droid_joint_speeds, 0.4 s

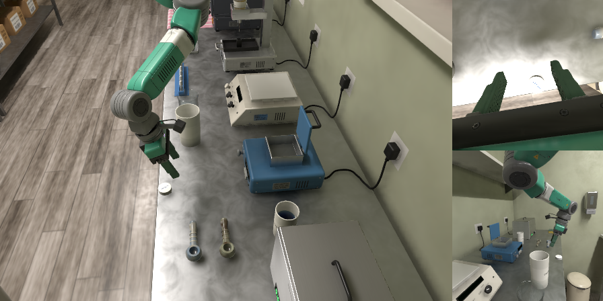R joints 28 73 111 91 -55 -83 -130, 203 -467 106, 35 1 -94, 2 -100 0, 65. Torso joints 471. Camera 293 -1120 771, 6 72 -69, 100 -9 0

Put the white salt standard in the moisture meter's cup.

[0.20, -0.18, 0.05, -0.18, 0.09, 0.08, -0.12, 0.41, 0.003]
